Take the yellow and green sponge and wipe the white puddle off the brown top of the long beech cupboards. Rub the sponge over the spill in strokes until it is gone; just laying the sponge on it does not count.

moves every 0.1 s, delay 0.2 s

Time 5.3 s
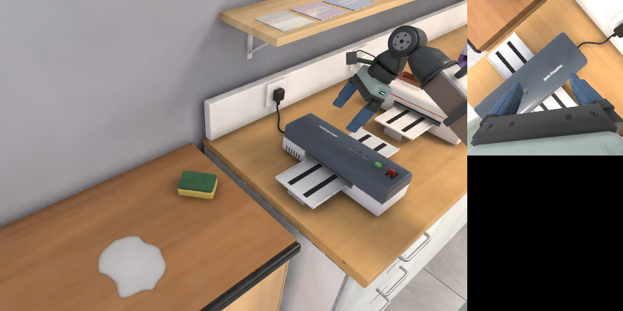C541 R575631440457590501488493599094e613589420

hold
R494500496
R484500488500502499500
R471501480500503498500
R461502475500504497500
R456503474500505497500
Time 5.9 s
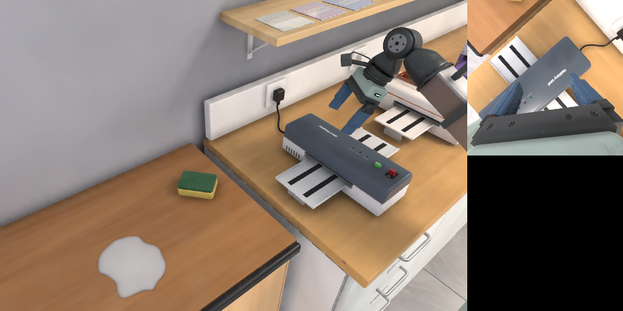C541 R570631436458591502490493599094e610589418

R453504474500505498500
R451505475500504498500
R451506477499504498500
R452507480499505499500
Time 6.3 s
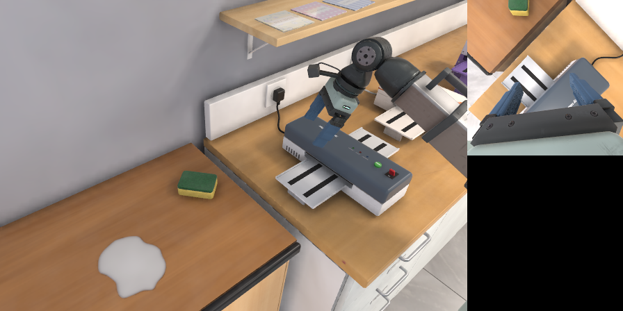C541 R550633425462592505496493600094e592589407

R450508482500505499500
R450509484500504499500
R448510485499504499500
R450511488499504499500
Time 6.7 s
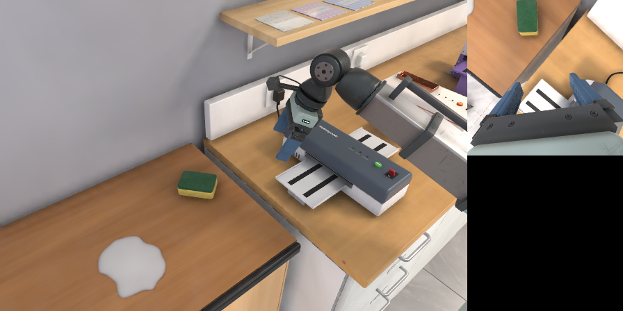C541 R528636416465593507503494600094e570591399

R449512490499504499500
R449513491499505499500
R448514492499505499500
R454512494499504500500
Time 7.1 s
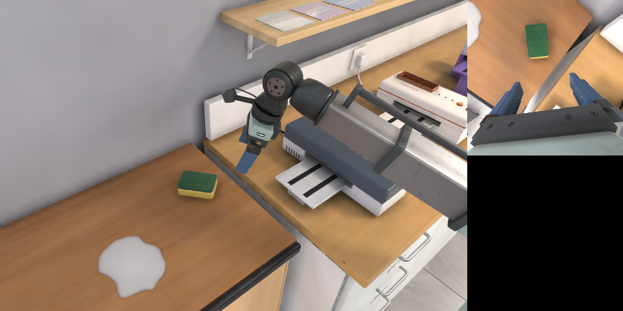C541 R505642411467594508510495599094e548594394

R461511496500503500500
R470509498500502500500
R480506499
R488504500500501500500
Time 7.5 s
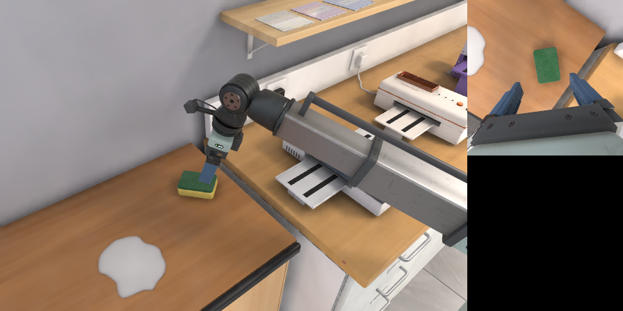C541 R488647408469595509515496599094e527599392

hold
hold
hold
R500500500
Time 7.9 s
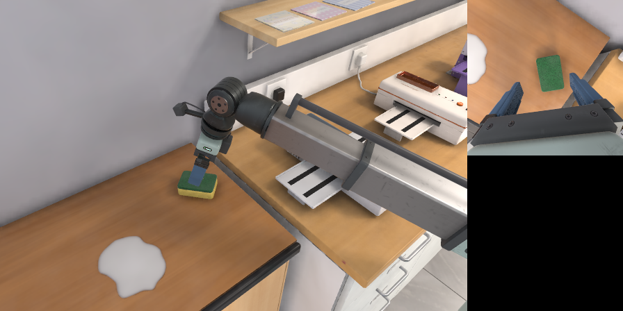C541 R482648408469595509517496598094e521600392

R500502501500500500495
R501511504
R501520507500500500490
R498528508
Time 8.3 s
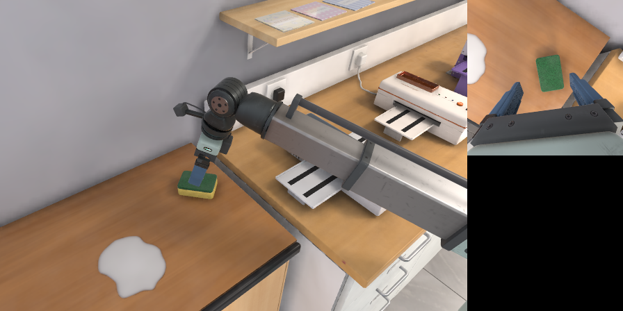C541 R482649409469595509517496598094e522600392

R496533508
R494530506
R494522503
R495515501
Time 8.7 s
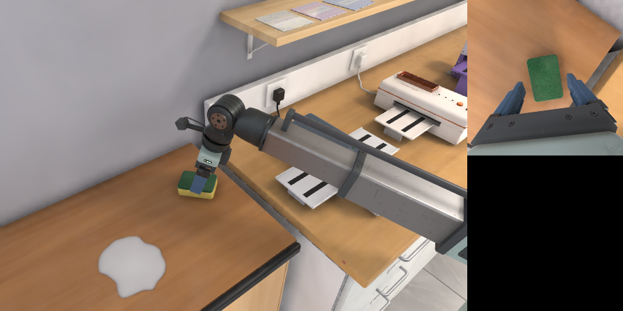C541 R481662412469595509517496598084e521611395

R496510501
R498505500
hold
R500500500500500500463
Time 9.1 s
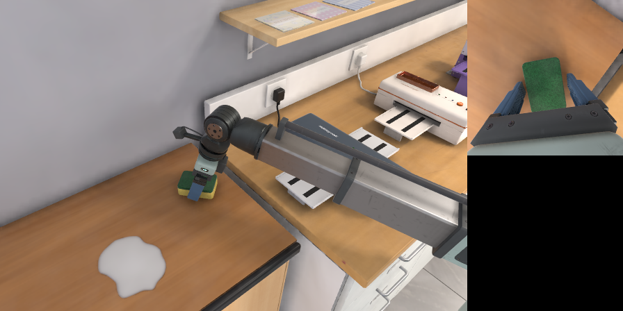C541 R479668413469595509517496598084e519617396

hold
hold
hold
hold
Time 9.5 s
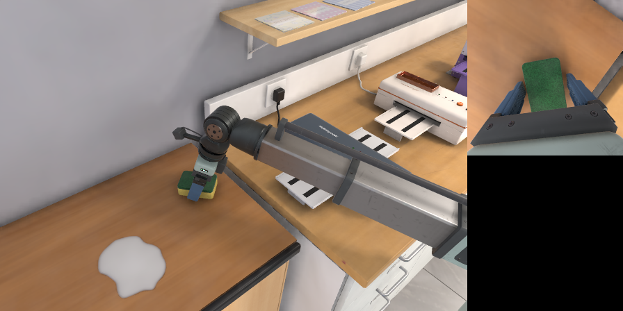C541 R479669413469595509517496598078e519618396

hold
hold
hold
hold
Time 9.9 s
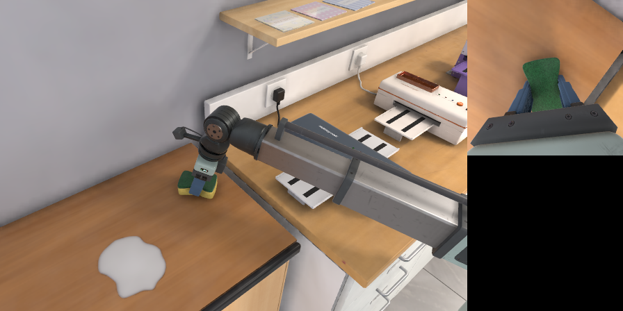C541 R479668413469595509517496598049e519618396

hold
R498490498
R493480495500499500500
R483475487500496500500
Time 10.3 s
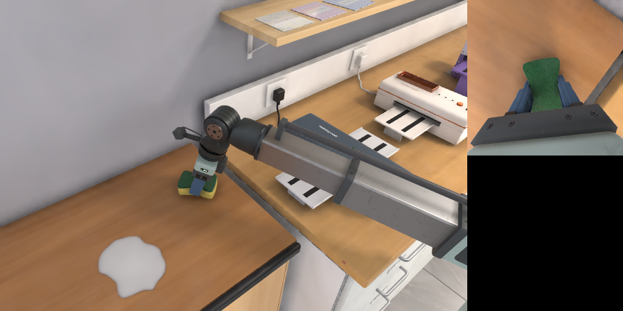C541 R479668413469595509517496598049e519618396

R472476480500493500500
R463485474499490499500
R457495469499489499500
R456499469500489500500
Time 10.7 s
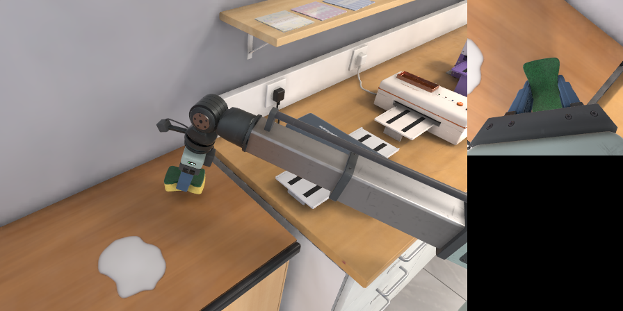C541 R470658406469595507509496599049e512609392

R456500467500489500500
R456501468500489500500
R457502469500489501500
R459506470500489501500
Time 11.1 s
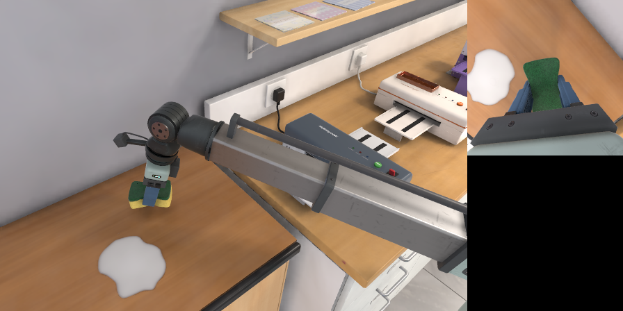C541 R450657391469595501492496600049e494607384

R463510473500490501500
R470512478499492501500
R477513483499494500500
R484511488500496500500
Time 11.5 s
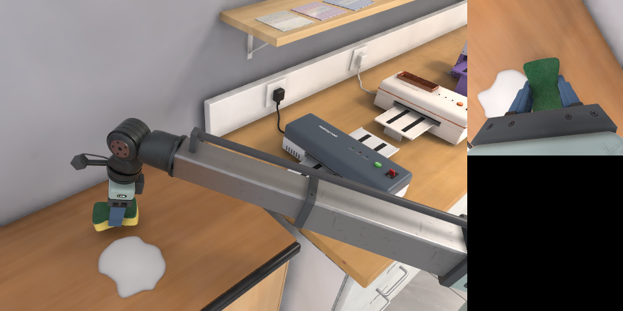C541 R433661379468595496476496597049e476610375

R489508492500497501500
R495504497
R498501499
hold
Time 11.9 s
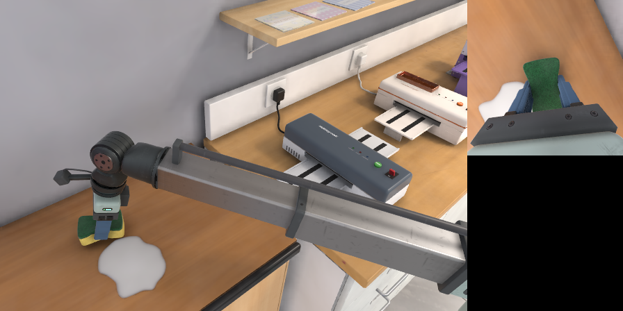C541 R426665374468595494470496595049e469614371

hold
R501507500
R501514499
R502511493
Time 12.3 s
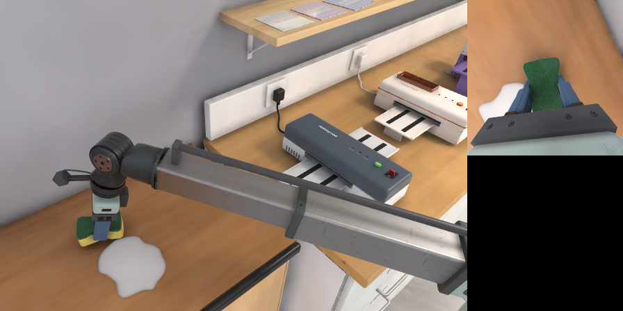C541 R426665374468594494471496595049e468614371

R505505484
R509504471
R512503461
R513502455
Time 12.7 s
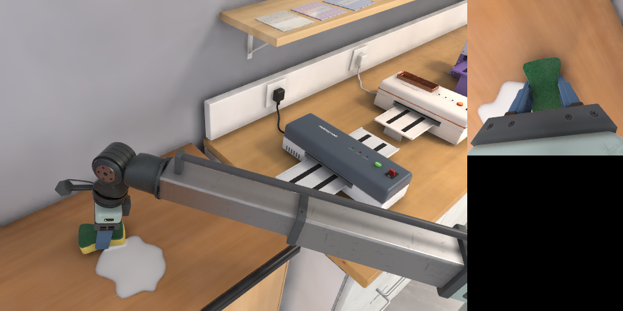C541 R427669371468594494471496596049e470618368

R513502455
R513502454
R514502455
R514502456
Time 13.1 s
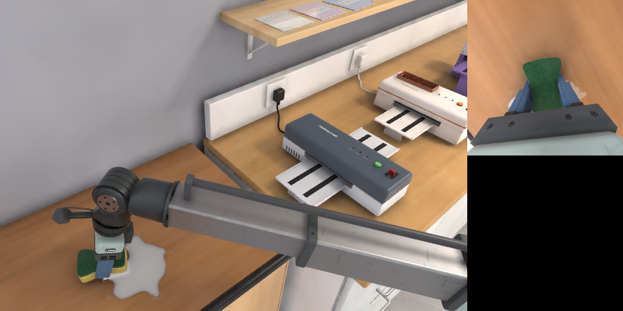C541 R433669351467594494471495596049e476618352

R515502457
R524502471
R531502489
R521501513
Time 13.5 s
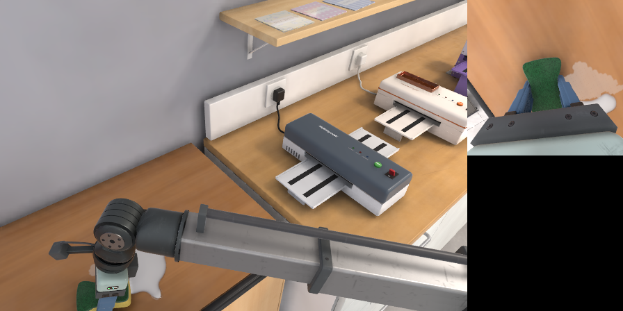C541 R439669335467594495471495596049e482618335

R505501533
R494502543
R489502543
R487501545
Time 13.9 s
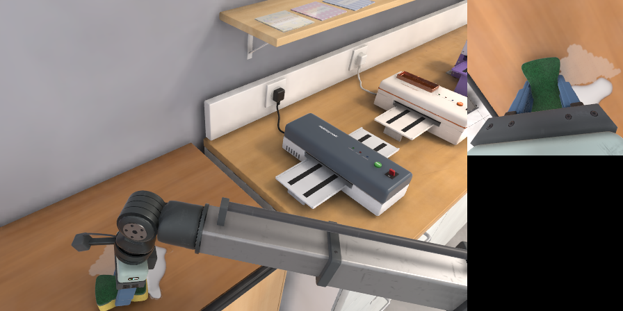C541 R447669339467594494471496596049e490618339

R486501545
R486502546
R487502544
R493501543
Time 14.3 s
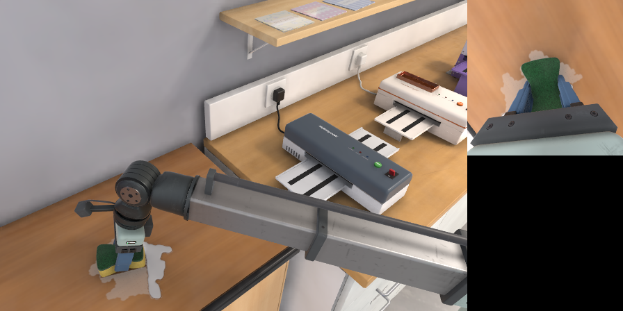C541 R441669360468594494471496595049e484618356

R502501539
R517502520
R527502496
R527501476
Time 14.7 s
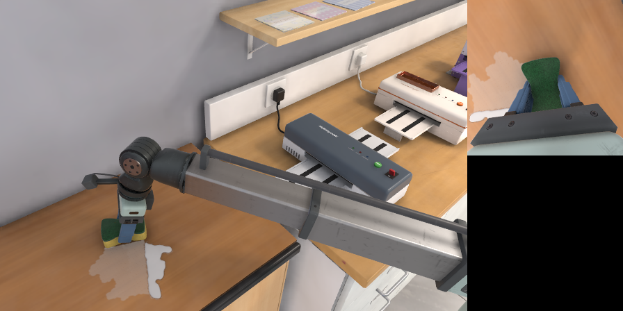C541 R439669376468594494471496596049e481618372

R519502462
R514502456
R514501455500500499500
R514501455
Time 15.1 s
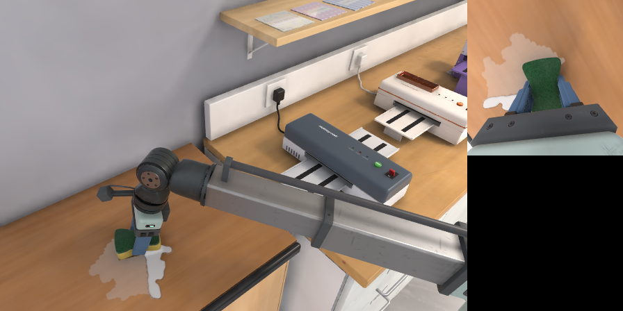C541 R449669365467594494471496596049e491618364

R513502455
R514502455
R516501459
R525501476
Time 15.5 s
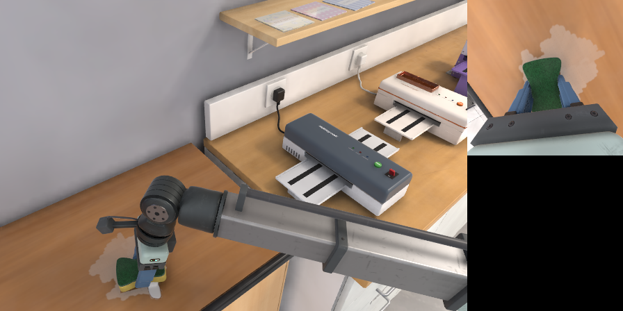C541 R455669346468595495471495596049e497618347

R530502499
R519502521
R502501537
R491501544
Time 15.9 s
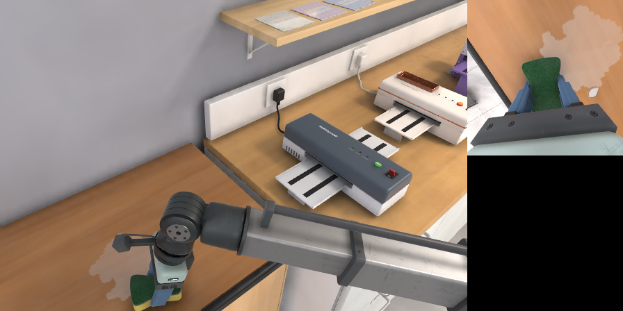C541 R465669340468594494471496595049e507619338

R488502546
R487502545
R486501544
R486501545
